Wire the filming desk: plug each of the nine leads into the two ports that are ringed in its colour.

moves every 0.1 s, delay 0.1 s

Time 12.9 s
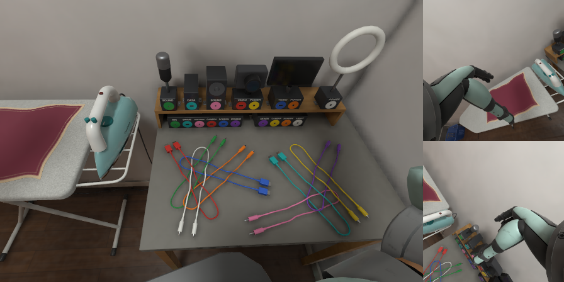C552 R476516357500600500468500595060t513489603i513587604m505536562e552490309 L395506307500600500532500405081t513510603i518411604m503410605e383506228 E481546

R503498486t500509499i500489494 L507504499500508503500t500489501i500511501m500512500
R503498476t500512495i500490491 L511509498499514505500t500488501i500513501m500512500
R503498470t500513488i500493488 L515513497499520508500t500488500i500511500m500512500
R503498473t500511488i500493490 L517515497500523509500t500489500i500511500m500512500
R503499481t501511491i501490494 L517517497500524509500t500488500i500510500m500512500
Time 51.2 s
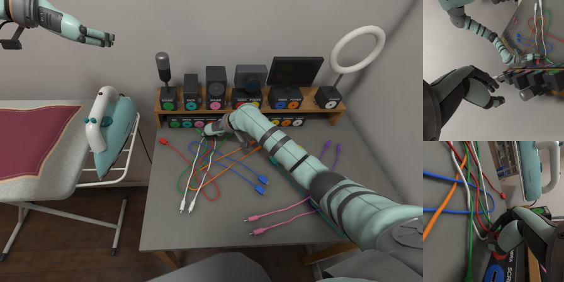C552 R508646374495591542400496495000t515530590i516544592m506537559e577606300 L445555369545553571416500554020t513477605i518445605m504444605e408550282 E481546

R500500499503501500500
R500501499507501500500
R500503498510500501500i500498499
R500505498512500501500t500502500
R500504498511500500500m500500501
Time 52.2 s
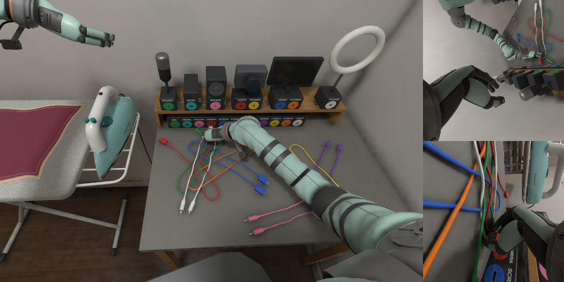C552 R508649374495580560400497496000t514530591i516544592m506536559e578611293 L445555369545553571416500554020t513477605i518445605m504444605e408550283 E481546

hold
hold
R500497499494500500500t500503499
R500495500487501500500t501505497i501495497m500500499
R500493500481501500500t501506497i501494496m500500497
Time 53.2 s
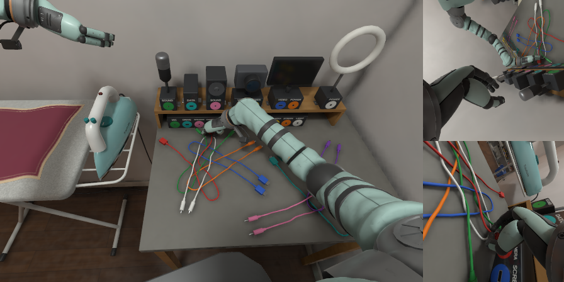C552 R509647374496597523400496500000t514531590i516544592m506537555e574602305 L445556369545553571416500554020t513477605i518445605m504444605e408550282 E481546

Rm500501498
hold
R500498499
hold
hold
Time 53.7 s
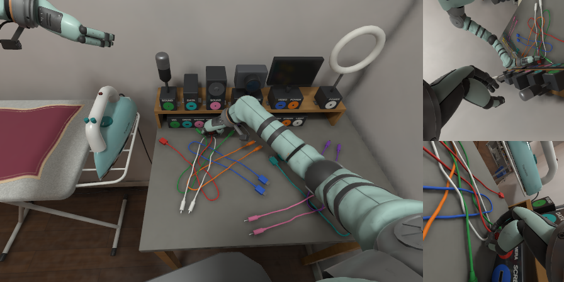C552 R509646374496597523400496500000t515531590i516544592m506538553e574602306 L445555369545553571416500554020t513477605i518445605m504444605e408550282 E481546

R501500500500499503500
R501501502499498506500
R501502503498498508500
R501502503498498508500
hold
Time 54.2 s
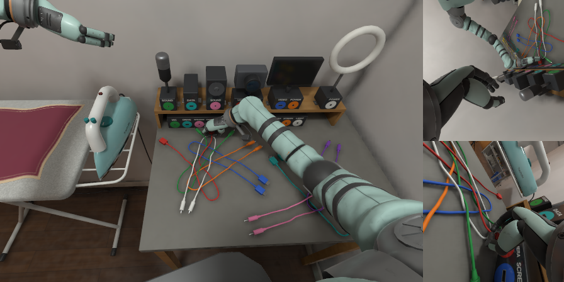C552 R509648375484597520401484497000t515531590i516544592m506538553e572602306 L445555369545554571416500554020t513477605i518445605m504444605e408550282 E481546

R500499499500500502500
hold
hold
R499498500
R499497502
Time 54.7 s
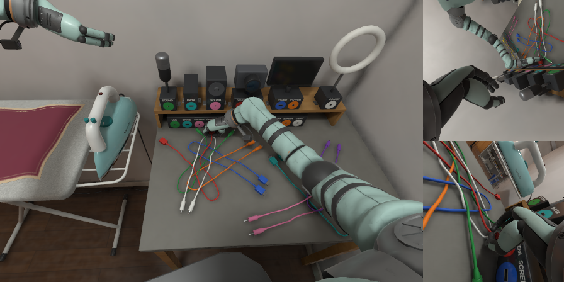C552 R508648376483596520401483497000t515531590i516544592m506538553e572602306 L445555369545553571416500554020t513477605i518445605m504444605e408550282 E481546

R499497502
R500497502
R500495502
R501494502
R501495502
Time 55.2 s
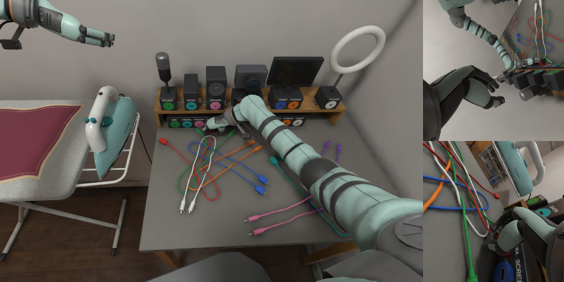C552 R508647377483596520401483497000t515531590i516544592m506538553e571601307 L445555369545553571416500554020t513477605i518445605m504444605e408550283 E481546

R501497502
hold
R500497502
hold
hold
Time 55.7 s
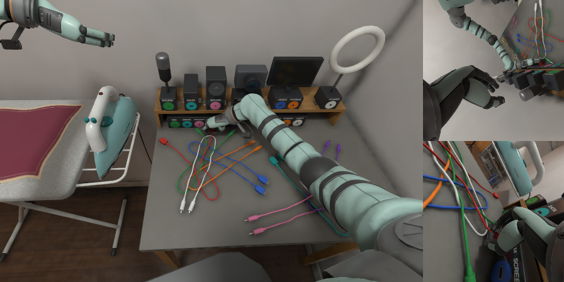C552 R508647378483596520401483497000t516531590i516544592m506538553e571601308 L445555369545553571416500554020t513477605i518445605m504444605e408550283 E481546

R500497502
R499497503
R499498506
R500498508
R501498508
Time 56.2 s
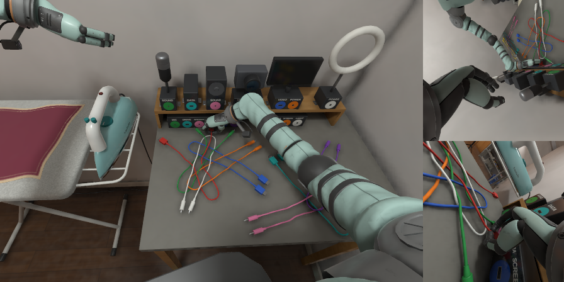C552 R508647380483596520401483497000t518531590i516544592m506538553e569600309 L445555369545553571416500554020t513477605i518445605m504444605e409550283 E481546

R501498508
hold
R502497507
hold
hold
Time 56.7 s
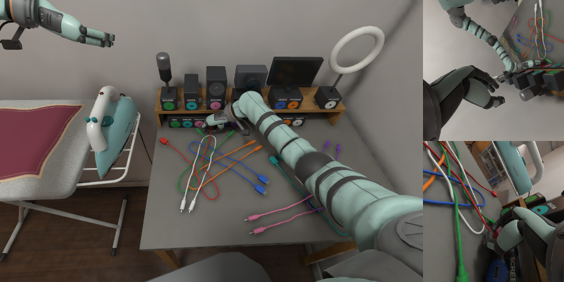C552 R508647381483596520401483497000t518531590i516545592m506538553e568599310 L445555369545553571416500554020t513477605i518445605m504444605e409550284 E481546

hold
R503498505
R504498506
R504498508
R505499509
hold
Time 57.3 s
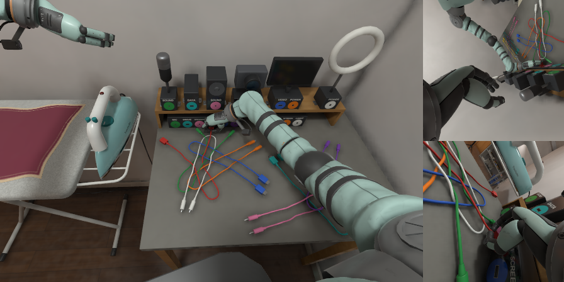C551 R508647382483596520401483496000t518531590i516545592m506538553e568599312 L445555369545553571416500554020t513477605i518445605m504444605e409550284 E481546

hold
R503499508500501500500
R503499508
hold
R503499507
R502498505
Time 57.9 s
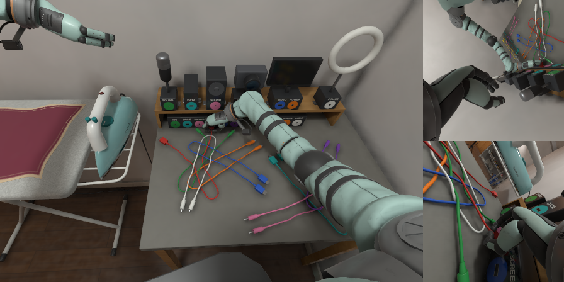C551 R508647382483596520401483496000t517531590i516545592m506538553e568599312 L445555370545553571416500554020t513477605i518445605m504444605e409550285 E481546

R501498502
R501498499
R500499497
R500499496
hold
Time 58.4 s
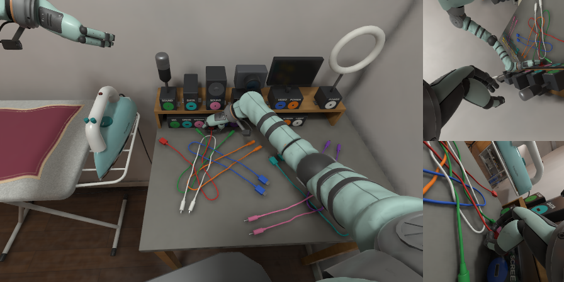C552 R508647379483596520401483497000t516531590i516545592m506538553e569600308 L445556369545554571416500554020t513477605i518445605m504444605e408550282 E481546

hold
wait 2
Ri501494497
Rt500502498i501498498m500500502
R499497498t499497500i499505500m500500505
Rt499493501i499511500m499499509
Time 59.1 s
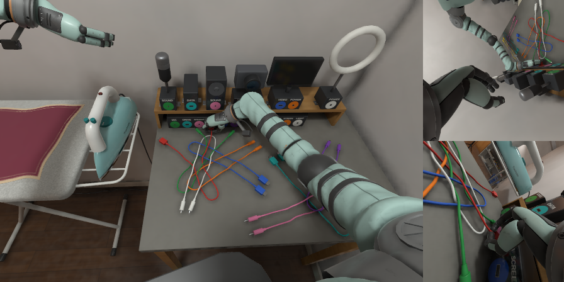C552 R508647379483596520401483497000t515530590i516545591m506537555e569600308 L445555369545554571416500554020t513477605i518445605m504444605e408550282 E481546

Rt499492501i498511500
Ri499507500
Rt500498500m500500502
hold
hold
R501494498
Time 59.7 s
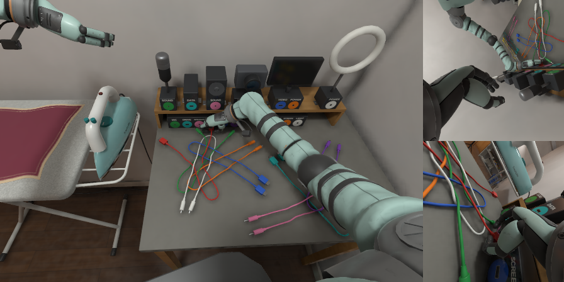C552 R508647379483596520401483497011t514523591i514556592m505536562e570600308 L445555369545553571416500554020t513477605i518445605m504444605e408550282 E481546

R501489496
R500482494501499500500
R498477492502498500500
R496476493506496499500
R493479495510494499500
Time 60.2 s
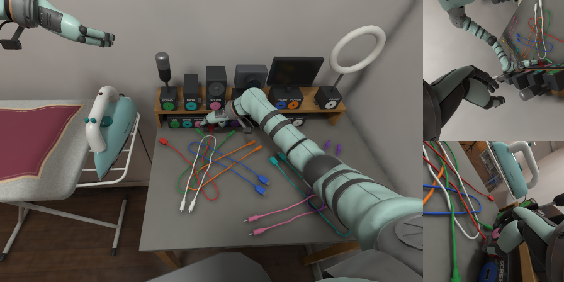C552 R507637377483595524401484493011t514523591i514556592m505536562e574600308 L445555369545553571416500554020t513477605i518445605m504444605e408550282 E481546

R495487497508495500500
R498495498
hold
hold
hold
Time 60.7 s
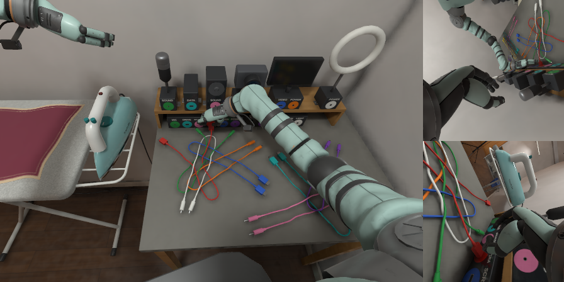C552 R506634376482594530402485488011t514523591i514556592m505536562e575600307 L445555369545553571416500554020t513477605i518445605m504444605e408550282 E481546

Rt500498503i499503505
Rt500489511i498513512
Rt501476513i498525512
Rt500472509i500525507
Rt499477502i501519500
Rt498488499
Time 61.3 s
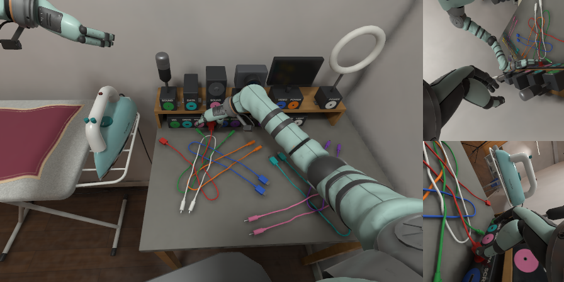C552 R506635376482594530402485488057t514493604i513587604m505536562e575600307 L445555369545553571416500554020t513477605i518445605m504444605e408550282 E481546

hold
hold
hold
R493497501509494500500t500505501i500498501
R486496503519488500500t500511501i500493501
R484498504522487501500t500515501i500488501
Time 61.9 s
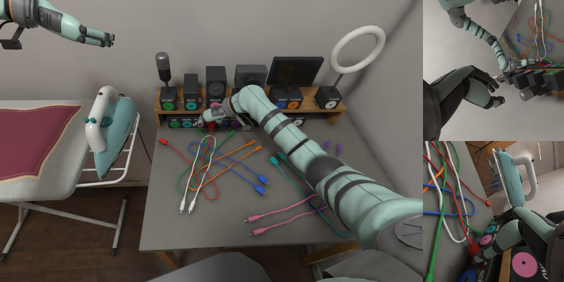C552 R502634378477587544404488474049t513498605i513581606m505536562e573601307 L445555369545554571416500554020t513477605i518445605m504444605e408550282 E481546

R485501503521487502500t500512500i500489500
R489507503517490502500t500511500i500491500
R493512502512493502500t500512500i500490500
R496513500506496501500t500513500i500490500
R499510499t500510500i500490500
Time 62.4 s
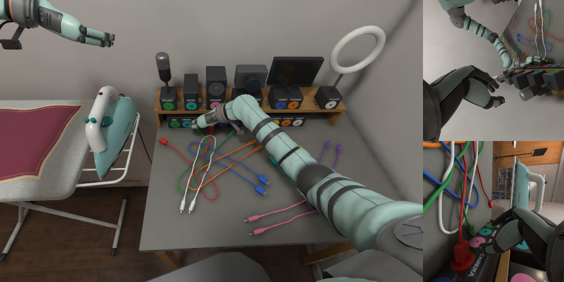C552 R497639380468575558409493459025t513514605i513566606m505536562e569604304 L445555369545553571416500554020t513477605i518445605m504444605e408550282 E481546

R500505499t500502500i500497500
Rt500503499i500493499m500500499
Rt499500500i500496500m500501500
Rt500504500i500495500m500501500
Rt500503499i500496499m501500500
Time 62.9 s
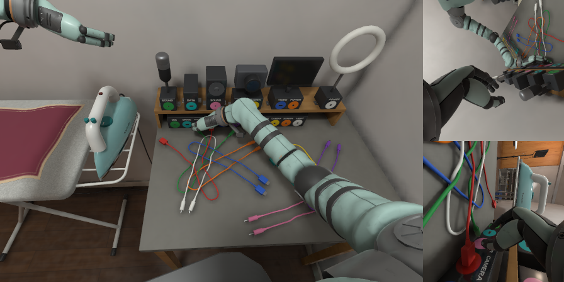C552 R497640380468575558409493459015t513520605i513557606m505537562e568605304 L445555369545553571416500554020t513477605i518445605m504444605e408550282 E481546

Rt500502500i500498500m500499500
R500502499498501499500t500501500
R500507499495502498500
R499512499494502497500
R499514499494502497500
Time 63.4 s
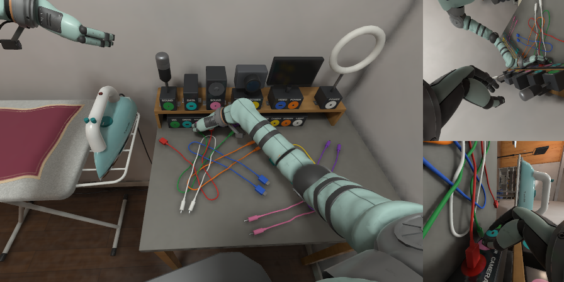C552 R497645380472579554408493461012t513522604i513556606m505536562e566604305 L445555369545553571416500554020t513477605i518445605m504444605e408550282 E481546

R500511498
R500506498
R501503499
hold
hold
